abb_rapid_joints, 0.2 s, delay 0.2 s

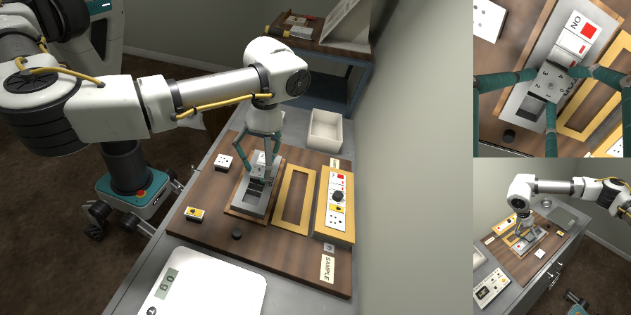R joints 93 34 -84 81 -97 90 -137, 636 -115 85, 8 1 -100, 100 5 8, 48, tips 0 -29 199, 27 15 199, -28 15 199. Torso joints 271. Camera 721 -573 560, -23 69 -69, 93 37 6
MoveAbsJ [92.8,34.4,-84.1,80.8,-96.7,90.1,-136.8], vmax, fine, tool0;
g_MoveTo 48.4;
Set_thumb [0.0,-29.3,198.7];
Set_index [27.3,14.6,199.2];
Set_middle [-27.9,14.7,199.2];
Set_torso [270.5];

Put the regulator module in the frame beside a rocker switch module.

MoveAbsJ [92.4,31.6,-84.3,74.3,-94.2,92.7,-140.4], vmax, fine, tool0;
g_MoveTo 33.4;
Set_thumb [0.0,-26.5,198.2];
Set_index [19.1,11.4,198.0];
Set_middle [-19.9,12.7,197.2];
